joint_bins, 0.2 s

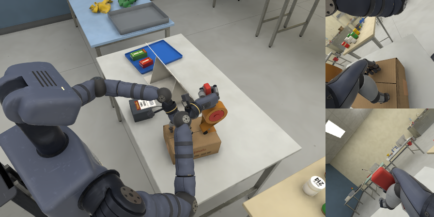R joints 34 12 -36 102 -35 -51 137, 683 -61 362, 81 58 0, 58 -81 12, 0, tips -6 22 120, 20 34 74, 5 31 74, -8 22 71, -18 25 79. L joints 66 22 -78 84 88 -58 -37, 515 -35 120, 1 -1 -100, 0 100 -1, 72, tips 15 -3 124, 21 -90 126, 3 -91 125, -13 -91 122, -27 -91 109. Torso joints 708. Base. Camera 28 -435 1024, 46 48 -75, 70 -72 -3

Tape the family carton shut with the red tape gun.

126 128 127 131 126 127 128 0 128 128 128 128 128 128 128 128 128 128 128 128 128 128 128 128 128 128 127 128 128 128 189 128 128 128 128 128 128 128 128 128 128 128 128 128 128 128 129 128 128 128
